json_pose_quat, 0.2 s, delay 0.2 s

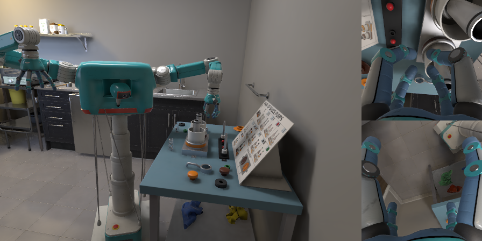R 327 -332 339, 0 0 -100, 0 100 0, 126, tips 0 -73 123, 72 0 123, 0 72 123, -72 0 123. L 342 496 193, -10 2 -100, 52 -85 -7, 23, tips 0 18 122, 19 0 122, 0 -18 122, -19 0 122. Base. Camera 1378 62 500, -93 24 -29, 24 97 4
{"right": {"position": [0.327, -0.332, 0.339], "rotation": [0.000, 0.000, -1.000, -0.002], "gripper": 0.126, "thumb": [0.000, -0.073, 0.123], "index": [0.072, 0.000, 0.123], "middle": [0.000, 0.072, 0.123], "ring": [-0.072, 0.000, 0.123]}, "left": {"position": [0.342, 0.496, 0.193], "rotation": [0.023, -0.960, -0.274, 0.043], "gripper": 0.023, "thumb": [0.000, 0.018, 0.122], "index": [0.019, 0.000, 0.122], "middle": [0.000, -0.018, 0.122], "ring": [-0.019, 0.000, 0.122]}, "base": [0.000, 0.000, 0.000]}

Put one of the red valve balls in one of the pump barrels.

{"right": {"position": [0.328, -0.332, 0.339]}, "left": {"position": [0.322, 0.570, 0.119], "rotation": [0.046, -0.970, -0.222, 0.092], "gripper": 0.019, "thumb": [0.000, 0.016, 0.122], "index": [0.016, 0.000, 0.121], "middle": [0.000, -0.015, 0.121], "ring": [-0.016, 0.000, 0.121]}}
